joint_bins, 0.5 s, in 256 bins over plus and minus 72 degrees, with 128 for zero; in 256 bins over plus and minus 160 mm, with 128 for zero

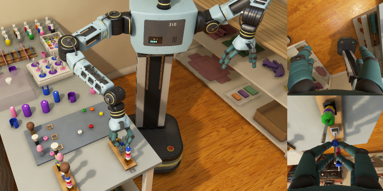R joints 87 53 -102 97 71 -54 -54, 576 -224 93, 41 11 -91, -27 96 0, 14, tips 18 -15 131, 19 15 131, -19 11 129, -19 -12 129. L joints -9 129 30 112 -48 89 -54, 385 277 361, 0 0 -100, 0 -100 0, 112, tips 19 66 131, 19 -66 131, -19 -66 131, -19 66 131. Torso joints 700. Base. Camera 1333 -246 1076, -73 10 -68, 10 99 4

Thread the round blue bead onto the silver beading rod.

128 126 123 126 127 133 130 49 128 122 129 128 136 130 128 132 128 128 125 128 128 128 128 128 128 128 128 255 128 128 128 128 128 128 128 128 128 128 128 128 127 128 128 128
